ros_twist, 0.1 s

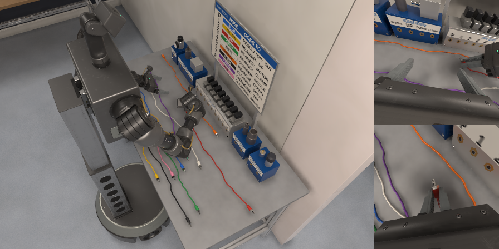R 459 102 39, 18 51 -84, 91 -41 -5, 13. L 378 236 118, 81 -5 -58, -7 -100 0, 110. Base. Camera -52 -906 1437, 26 51 -82, 89 -46 0

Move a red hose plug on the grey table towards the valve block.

right_twist: {linear: {x: 0.007, y: 0.074, z: -0.053}, angular: {x: -0.03, y: 0.03, z: 0.07}}
right_gripper: {position: 0.000}
left_twist: {linear: {x: 0.000, y: 0.000, z: 0.000}, angular: {x: 0.00, y: 0.00, z: 0.00}}
left_gripper: {position: 0.110}
cmd_vel: {linear: {x: 0.000, y: 0.000}, angular: {z: 0.00}}
